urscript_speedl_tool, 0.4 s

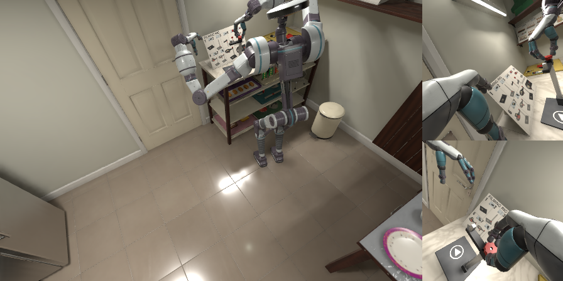R 153 791 1750, 0 100 -1, -73 1 69, 25, tips 20 33 153, 34 79 155, 9 79 154. L -201 815 1701, 31 87 37, -28 46 -84, 119, tips 21 14 152, 30 -130 154, 6 -130 154. Base. Camera 1976, -9 77 63, 99 11 0

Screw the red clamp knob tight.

speedl(in_tool([0.002, 0.002, 0.003, 0.00, 0.01, 1.88]), a=5) # right
rq_move(233) # right
set_thumb([0.001, 0.003, -0.001]) # right
set_index([0.000, 0.000, 0.000]) # right
set_middle([0.000, 0.000, 0.000]) # right
speedl(in_tool([0.000, 0.000, 0.000, 0.00, 0.00, 0.00]), a=5) # left
rq_move(0) # left
set_thumb([0.000, 0.000, 0.000]) # left
set_index([0.000, 0.000, 0.000]) # left
set_middle([0.000, 0.000, 0.000]) # left
set_base([0.000, 0.000, 0.000])
